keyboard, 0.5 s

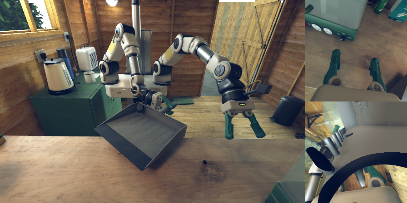R 79 318 507, 74 14 -66, -14 99 6, 15. L 251 260 293, 6 64 -77, -100 0 -8, 72. Camera 1254, 1 49 87, 100 -1 0

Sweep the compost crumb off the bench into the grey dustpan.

R> d26 f6 w99 k1 q20 j1 x15
